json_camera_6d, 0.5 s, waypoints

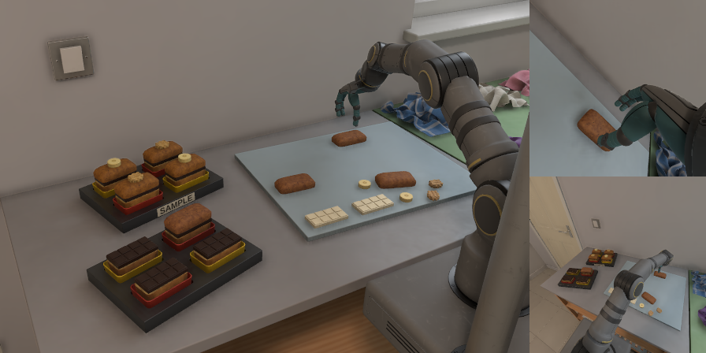R 217 -156 1461, 0 87 50, -45 -45 77, 58, tips 12 4 105, 17 75 106, 4 75 105. Base. Camera 693, 1 -86 -51
{"arm": {"position": [0.217, -0.156, 1.461], "rotation": [-0.894, 0.221, -0.389, -0.447, -0.450, 0.773], "gripper": 0.058, "thumb": [0.012, 0.004, 0.105], "index": [0.017, 0.075, 0.106], "middle": [0.004, 0.075, 0.105]}, "base": [0.000, 0.000, 0.000]}

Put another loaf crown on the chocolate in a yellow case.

{"arm": {"position": [0.225, -0.116, 1.497], "rotation": [-0.899, 0.216, -0.381, -0.438, -0.455, 0.775], "gripper": 0.058, "thumb": [0.012, 0.005, 0.105], "index": [0.018, 0.075, 0.106], "middle": [0.004, 0.074, 0.105]}, "base": [0.000, 0.000, 0.000]}
